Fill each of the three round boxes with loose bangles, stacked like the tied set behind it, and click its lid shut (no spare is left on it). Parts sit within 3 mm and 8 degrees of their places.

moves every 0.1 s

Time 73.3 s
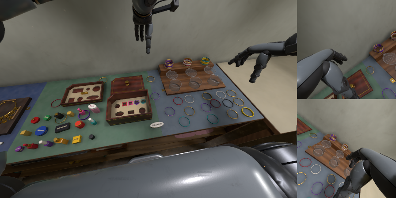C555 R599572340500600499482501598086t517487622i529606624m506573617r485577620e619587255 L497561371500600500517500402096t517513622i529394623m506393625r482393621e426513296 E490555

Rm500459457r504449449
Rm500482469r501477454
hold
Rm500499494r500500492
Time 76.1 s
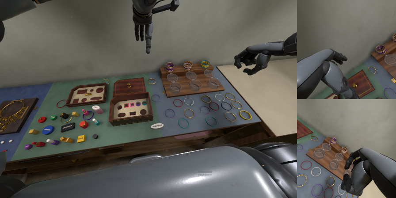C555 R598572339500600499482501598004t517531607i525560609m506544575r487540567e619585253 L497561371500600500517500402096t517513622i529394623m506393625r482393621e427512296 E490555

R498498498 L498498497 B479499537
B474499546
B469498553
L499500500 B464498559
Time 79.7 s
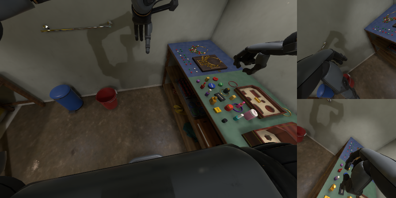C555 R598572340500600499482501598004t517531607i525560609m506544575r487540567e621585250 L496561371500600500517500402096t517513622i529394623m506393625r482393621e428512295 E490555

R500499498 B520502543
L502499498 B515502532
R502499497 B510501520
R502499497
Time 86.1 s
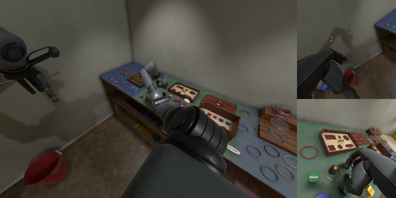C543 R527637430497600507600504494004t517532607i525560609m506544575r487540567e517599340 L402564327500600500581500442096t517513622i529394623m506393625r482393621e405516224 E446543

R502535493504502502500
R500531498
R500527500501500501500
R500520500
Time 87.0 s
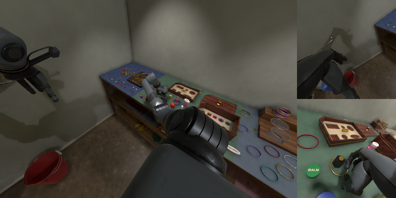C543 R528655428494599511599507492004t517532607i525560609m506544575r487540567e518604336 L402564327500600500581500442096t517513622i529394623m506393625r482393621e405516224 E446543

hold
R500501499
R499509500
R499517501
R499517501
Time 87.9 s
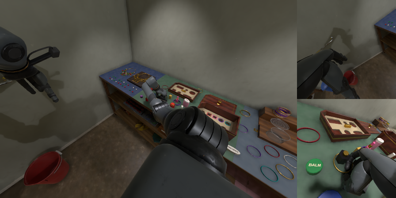C543 R528663429494599511599506492002t517532607i525559609m506544575r487540567e517603337 L402564327500600500581500442096t517513622i529394623m506393625r482393621e405516224 E446543

R499502500i500496500
Rt500504500i500496500
Rt500503500i500496500
Rt500503500i500496500
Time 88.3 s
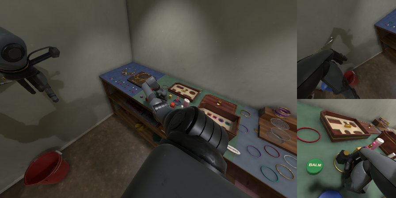C543 R528663429494599510600506492000t517537608i525554609m506544575r487540567e517603337 L402564327500600500581500442096t517513622i529394623m506393625r482393621e405516224 E446543

R500501499t500503500i500496500
R500501499500501500500t500500499i500499500
Rt501502498i500498498m500500499r500500498
R499502500t501505497i500496497m500500497r500500497
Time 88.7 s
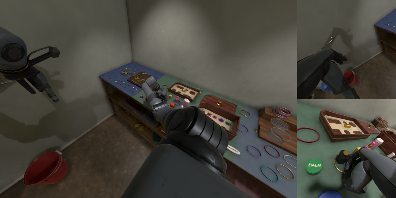C543 R528663429495599510599506492000t517537607i524553608m506544574r487540566e516603337 L402564327500600500581500442096t517513622i529394623m506393625r482393621e405516224 E446543

Rt501505498
R499501500m500500497r500500497
Rm500500497r500500497
Rt501505498m500500497r500500497
Rm500500497r500500497
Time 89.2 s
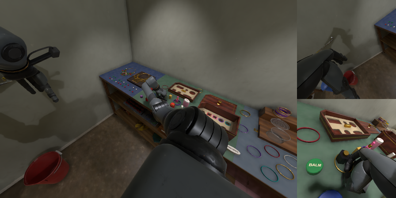C543 R528663429495599510599506492000t517538607i524553608m506544570r487540562e516603337 L402564327500600500581500442096t517513622i529394623m506393625r482393621e405516224 E446543

Rm500500497r500500497
Rm500500497
Rm500500497r500501497
R500498500m500500497
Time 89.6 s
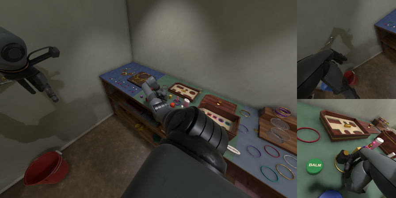C543 R527663429495599511599506492000t517538607i524553608m506544566r487541559e516603337 L402564327500600500581500442096t517513622i529394623m506393625r482393621e405516224 E446543

R500495500
R500491501t501504498m500501498r500501499
R500488500t501502499i500497499m500501500r500501500
R500486500i500498499m500500502r500500501
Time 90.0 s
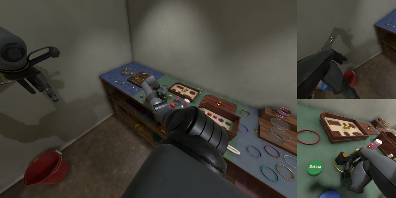C543 R528660429494599511599506492000t517538607i524553609m506545563r487542557e517603337 L402564327500600500581500442096t517513622i529394623m506393625r482393621e405516224 E446543

R500485500m500499504r500500503
R500482500i500497498
R500480499r500500502
R500480498i500497498
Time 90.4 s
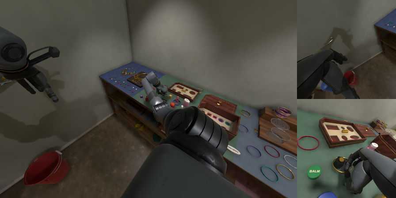C543 R528652429494599510599507491000t518539607i525554610m506544567r487542560e517603336 L402564327500600500581500442096t517513622i529394623m506393625r482393621e405516224 E446543

R500482499
R500489499m500500501
hold
hold
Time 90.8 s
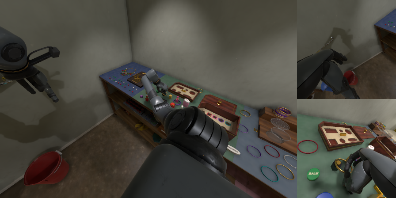C543 R528648429494599511599507491000t518539607i524553609m506544568r487542560e517603337 L402564327500600500581500442096t517513622i529394623m506393625r482393621e405516224 E446543

hold
R500495500
R500490500i500498499
R500485500
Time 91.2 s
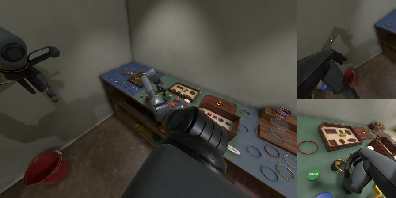C543 R528646429494599511599506492000t518539607i524553609m506544568r487542560e517603337 L402564327500600500581500442096t517513622i529394623m506393625r482393621e405516224 E446543

R499483499
R496481499
R493481498500499500500
R488482498499494500500
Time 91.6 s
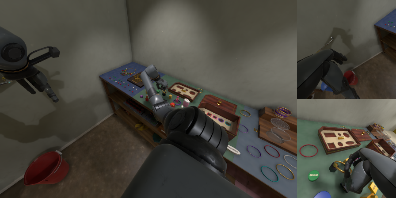C543 R526638428494599511599507492000t518539606i524553609m506544568r487542560e517602337 L402564327500600500581500442096t517513622i529394623m506393625r482393621e405516224 E446543

R483484496498488500500
R480485496498484499500
R478487495497483499500
R476489495497483499500
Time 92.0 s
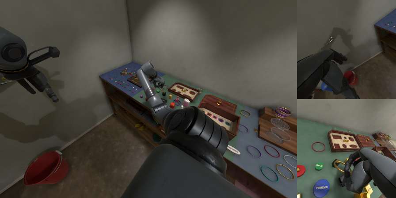C543 R518631426493600506599506513000t518539606i524553609m506544568r487542560e516604335 L402564327500600500581500442096t517513622i529394623m506393625r482393621e405516224 E446543

R475490495497483500500
R475491495497483500500
R475491495497483500500
R475491495498483499500
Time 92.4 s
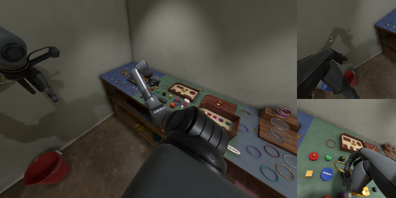C543 R507627424493600499592506538000t518539606i524553609m506544568r487542560e514606334 L402564327500600500581500442096t517513622i529394623m506393625r482393621e405516224 E446543

R475491495498483499500
R474492495497483500500
R473493495497483500500
R474493495498483500500
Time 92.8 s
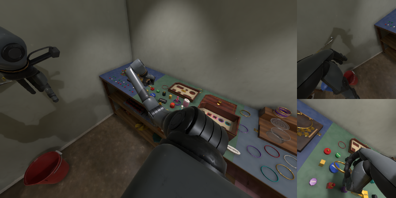C543 R495624421495600494580507560000t518539606i524553609m506544568r487542560e512606333 L402564327500600500581500442096t517513622i529394623m506393625r482393621e405516224 E446543

R474493495498483500500
R474493495497483500500
R474493495497483499500
R476494495498484500500
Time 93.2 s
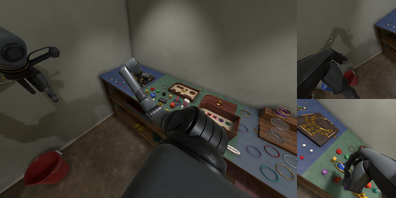C543 R484621419498599489561510578000t518539606i524553609m506544568r487542560e510606332 L402564327500600500581500442096t517513622i529394623m506393625r482393621e405516224 E446543

R478495496498486500500
R482495497498489500500
R487496497499492500500
hold
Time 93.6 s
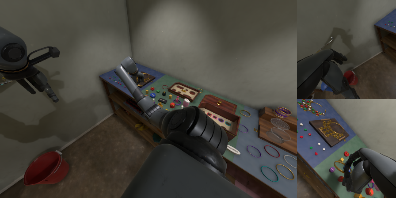C543 R476619417501599486547511588000t518539606i524553609m506544568r487542560e508605333 L402564327500600500581500442096t517513622i529394623m506393625r482393621e405516224 E446543

R498500499500499500500
R500500500
hold
hold
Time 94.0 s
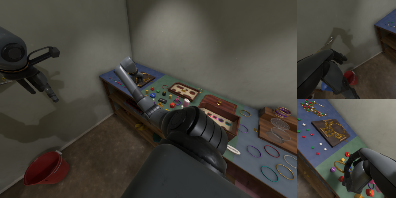C543 R476619417501599486546512588000t518539606i524553609m506544568r487542560e507605332 L402564327500600500581500442096t517513622i529394623m506393625r482393621e405516224 E446543

hold
B498500499
B490500497
B480500494
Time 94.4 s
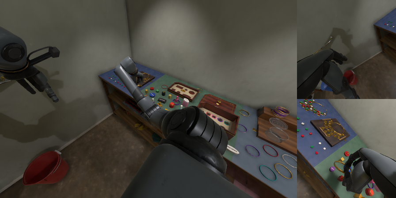C543 R476619417502599486546512588000t518539606i524553609m506544568r487542560e508605332 L402565327501600500581499442096t517513622i529394623m506393625r482393621e405516224 E446543

B469500491
B459501487
B451501485
B444501484
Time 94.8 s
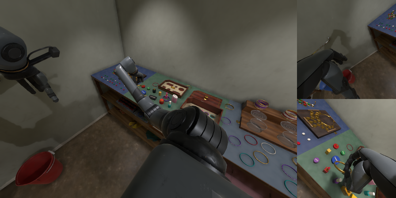C543 R476619417501599486546512588000t518539606i524553609m506544568r487542560e504605334 L402565327500600500581500442096t517513622i529394623m506393625r482393621e402516225 E446543

B439501484
B436501482
B434501481
B434501482
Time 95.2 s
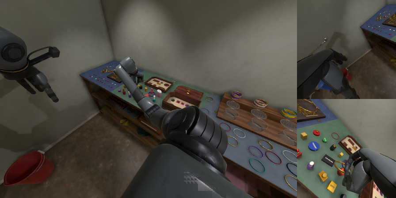C543 R476619417501599486546512588000t518539606i524553609m506544568r487542560e504605335 L402564327500600500581500442096t517513622i529394623m506393625r482393621e402516225 E446543

B435501481
B438501482
B444501484
B452501487
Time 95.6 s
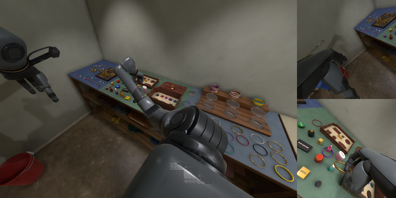C543 R475619417501599487546512588000t518539606i524553609m506544568r487542560e504605334 L402564327500600500581500442096t517513622i529394623m506393625r482393621e402516225 E446543

B460500489
B468500492
B478500494
B489500496
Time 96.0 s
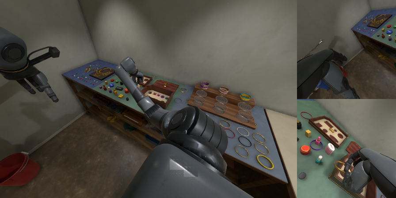C543 R475618417501599487546512588000t518539606i524553609m506544568r487542560e506605333 L402564327500600500581500442096t517513622i529394623m506393625r482393621e404516225 E446543

B498500496
B504500492
B507500483
B509500474
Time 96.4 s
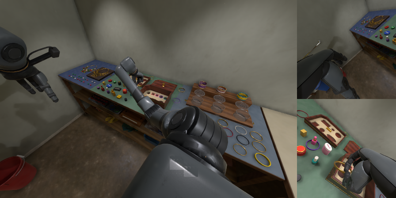C543 R476619417501599487546511588000t518539606i524553609m506544568r487542560e507605332 L402565327500600500581500442096t517513622i529394623m506393625r482393621e406516223 E446543

R503500500 L503499501 B511500465
B513500458
R502500501 B516499451
L499501501 B518499445
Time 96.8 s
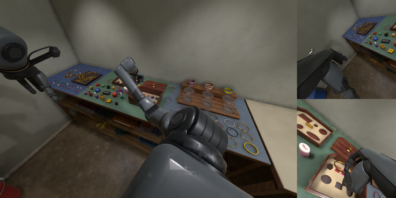C543 R476619417501599487546511588000t518539606i524553609m506544568r487542560e506605332 L402564327500600500581500442096t517513622i529394623m506393625r482393621e406516221 E446543

B521499439
B523499434
R501500500 B524498429
L501500501 B525498424
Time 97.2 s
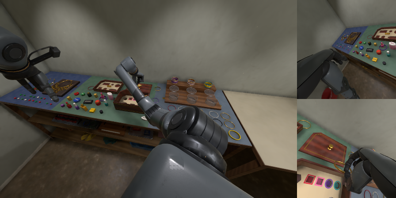C543 R476619417501599486546511588000t518539606i524553609m506544568r487542560e506605332 L402565327500600500581500442096t517513622i529394623m506393625r482393621e407516220 E446543

B526498421
B527498420
R501500500 B527498419
B528498418
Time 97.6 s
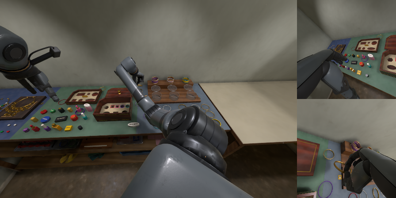C543 R477619417501599486546512588000t518539606i524553609m506544568r487542560e506605332 L403565327500600500581500442096t517513622i529394623m506393625r482393621e407516220 E446543

L501499500 B528497418
B528497418
B526498422
B525498427
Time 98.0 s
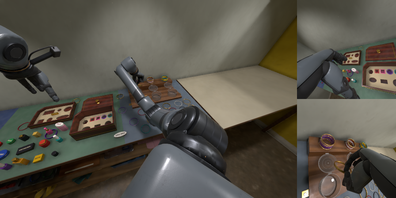C543 R477619417501599486546512588000t518539606i524553609m506544568r487542560e506605331 L403565327500600500581500442096t517513622i529394623m506393625r482393621e406516220 E446543

B525498429
B524498431
R499500500 B521498437
B519498444
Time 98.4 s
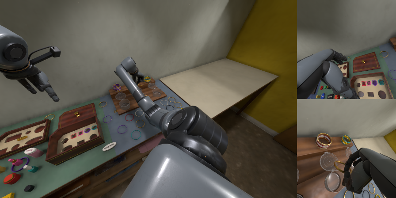C543 R476619417501599486546512588000t518539606i524553609m506544568r487542560e507605331 L403565327500600500581500442096t517513622i529394623m506393625r482393621e406516221 E446543

B517498450
L500499497 B515499457
B513499464
R499499499 B510499471
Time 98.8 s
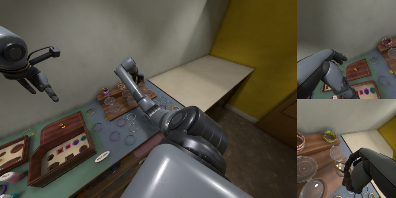C543 R476619417501599486546512588000t518539606i524553609m506544568r487542560e507605332 L402564327500600500581500442096t517513622i529394623m506393625r482393621e406516222 E446543

B507499478
R499499499 B504499486
R499499498 L500499498
Re503500502
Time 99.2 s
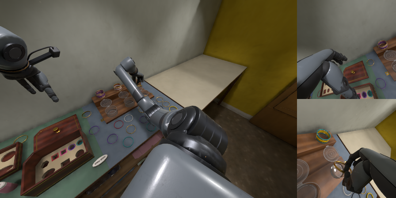C543 R475619417501599486546512588000t518539606i524553609m506544568r487542560e507605332 L402564327500600500581500442096t517513622i529394623m506393625r482393621e405516224 E446543

hold
hold
hold
R496494496 B500500500
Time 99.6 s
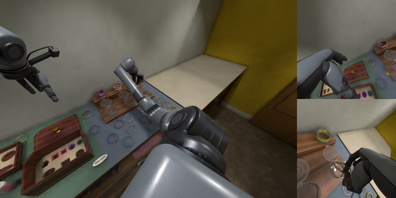C543 R476619417501599486546512588000t518539606i524553609m506544568r487542560e508605333 L402564327500600500581500442096t517513622i529394623m506393625r482393621e405516224 E446543

R491488491500499500500
R485490486499494500500
R481497483498488499500
R479503482497484499500
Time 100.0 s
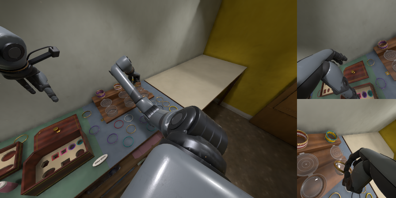C543 R469615411504599485535513593000t518539606i524553609m506544568r487542560e507606332 L402564327500600500581500442096t517513622i529394623m506393625r482393621e405516224 E446543

R479505482497483500500
R479506481497483500500
R478508480497483499500
R478508481498483499500
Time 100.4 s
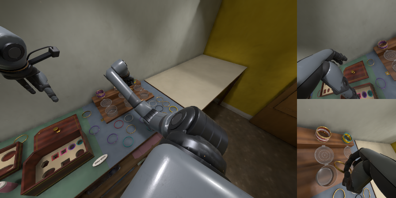C543 R459619402509598482510517598000t518539606i524553609m506544568r487542560e506609328 L402564327500600500581500442096t517513622i529394623m506393625r482393621e405516224 E446543

R478509481497483500500
R478510481497483500500
R478510481497483500500
R478510481497483500500
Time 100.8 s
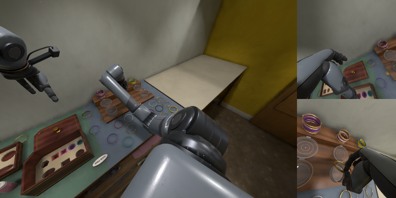C543 R450623393514597481485521597000t518539606i524553609m506544568r487542560e505611324 L402564327500600500581500442096t517513622i529394623m506393625r482393621e405516224 E446543

R479510482497484500500
R479510481497483500500
R479511481498483500500
R479511481498483499500
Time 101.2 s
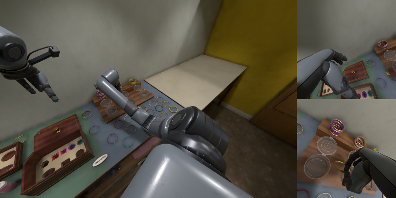C543 R441628385520596482461525589000t518539606i524553609m506544568r487542560e504613322 L402564327500600500581500442096t517513622i529394623m506393625r482393621e405516224 E446543

R479511481497483499500
R480510483497484500500
R482509484498486500500
R486507487498489500500
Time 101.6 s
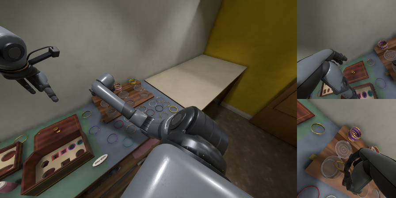C543 R433632378525595483442529576000t518539606i524553609m506544568r487542560e502613320 L402564327500600500581500442096t517513622i529394623m506393625r482393621e405516224 E446543

R490505491498492500500
R495503495
R499501498500499501500
hold
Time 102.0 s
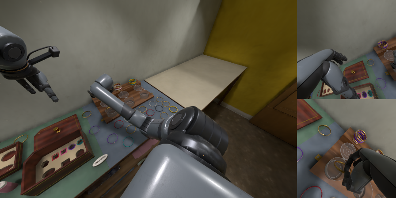C543 R431633376526595484438529573000t518539606i524553609m506544568r487542560e502613319 L402564327500600500581500442096t517513622i529394623m506393625r482393621e405516224 E446543

R500499500500500500500
hold
R500500500
R499504500502500502500
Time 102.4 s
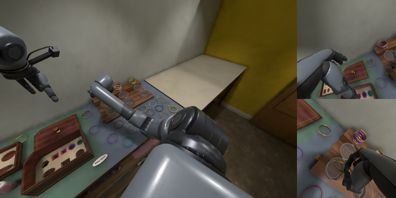C543 R431633376525595484438529573000t518539606i524553609m506544568r487542560e502613319 L402564327500600500581500442096t517513622i529394623m506393625r482393621e405516224 E446543

R499508500504500505500
R499512499505500506500e514510493
R499514498506501506500e516510492
R499517499504501505500
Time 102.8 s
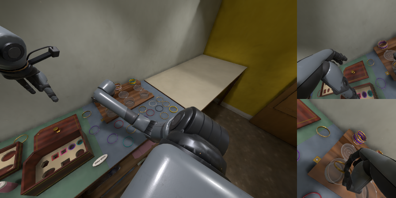C543 R430639376517598491436518575000t518539606i524553609m506544568r487542560e507617316 L402564327500600500581500442096t517513622i529394623m506393625r482393621e405516224 E446543

R499519500
R500518500
R500516500
R500512500
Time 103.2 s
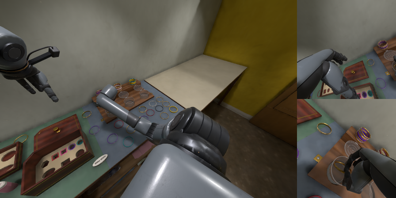C543 R430647376516598491436517575000t518539606i524553609m506544568r487542560e509619314 L402564327500600500581500442096t517513622i529394623m506393625r482393621e405516224 E446543

R500508500
R500504500
Ri500499499
Ri500499500
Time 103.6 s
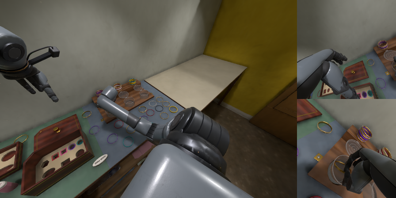C543 R430648376516598491436517575000t518539606i524553609m506544568r487542560e510619314 L402564327500600500581500442096t517513622i529394623m506393625r482393621e405516224 E446543

R500499500t500499500i500501500
Ri500502500
Rt500497500i500504500m500500501r500500501
Rt500493501i501507500m500500503r500499503
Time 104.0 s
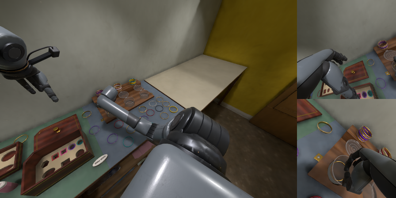C543 R430648376516598491436517575000t518537607i525556609m506544569r487542561e510619314 L402564327500600500581500442096t517513622i529394623m506393625r482393621e405516224 E446543

Rt500494501m500500505r500499505
Rm500500505
Rr500499503
Rm500500502
Rr500500501
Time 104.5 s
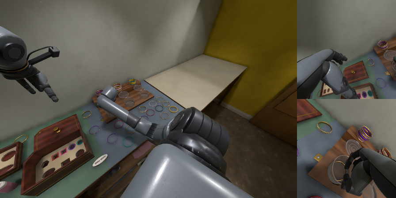C543 R430648376516598491436517575004t518532607i525561609m506544574r487540566e510619314 L402564327500600500581500442096t517513622i529394623m506393625r482393621e405516224 E446543

R500498499r500500501
R500497499
R500496500
R500496500
